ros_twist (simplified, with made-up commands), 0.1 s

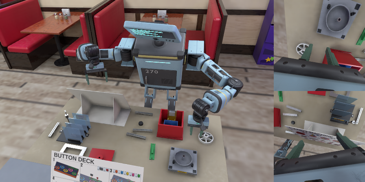R 374 -372 346, 16 7 -98, 42 -91 1, 110. L 536 285 146, 0 0 -100, 0 -100 0, 45. Base. Camera 1418 174 1074, -78 -21 -58, -23 97 -5

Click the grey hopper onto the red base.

right_twist: {linear: {x: 0.000, y: 0.000, z: 0.000}, angular: {x: 0.00, y: 0.00, z: 0.00}}
right_gripper: {position: 0.110}
left_twist: {linear: {x: 0.129, y: -0.066, z: -0.075}, angular: {x: 0.00, y: 0.00, z: 0.00}}
left_gripper: {position: 0.045}
cmd_vel: {linear: {x: 0.000, y: 0.000}, angular: {z: 0.00}}
